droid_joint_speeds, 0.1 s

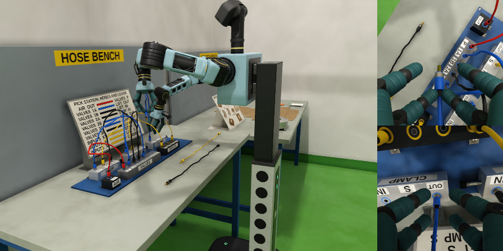R joints 80 9 -101 76 67 -71 -10, 534 5 125, 26 -2 -96, 11 99 1, 20, tips 19 -18 131, 19 18 131, -19 19 131, -19 -19 131. L joints 117 52 -115 111 103 -101 -94, 406 272 304, -18 29 -94, 85 53 0, 40, tips 19 28 131, 19 -28 131, -19 -10 131, -19 9 131. Torso joints 838. Base. Camera -350 1401 574, 42 -87 -25, -90 -43 -2

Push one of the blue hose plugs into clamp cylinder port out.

[0.12, 0.26, 0.09, 0.58, 0.18, -0.19, -0.14, 0.82, 0.000, 0.000, 0.000, 0.000, 0.000, 0.000, 0.000, 0.000, 0.000, 0.000, 0.000, 0.000, -0.13, 0.27, 0.06, 0.16, -0.01, 0.46, 0.84, 0.64, 0.000, 0.000, 0.000, 0.000, 0.000, 0.000, 0.000, 0.000, 0.000, 0.000, 0.000, 0.000, 0.000, 0.000, 0.000, 0.00]
